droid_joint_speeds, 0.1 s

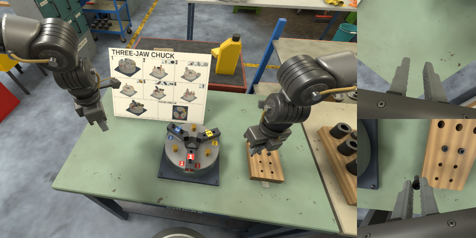R joints 104 38 -117 131 -69 -4 -13, 401 -255 131, 0 0 -100, 22 -97 0, 12. L joints 113 33 -123 115 -64 9 -75, 479 250 172, 0 0 -100, -90 -44 0, 22. Torso joints 836. Base. Camera 127 0 646, 62 0 -78, -1 -100 0

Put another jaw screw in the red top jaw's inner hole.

[0.22, -0.63, 0.23, -0.04, 0.01, 0.37, 0.99, 1.00, -0.01, 0.01, -0.01, -0.02, 0.01, 0.00, -0.03, 0.80, 0.001, 0.000, 0.000, 0.00]
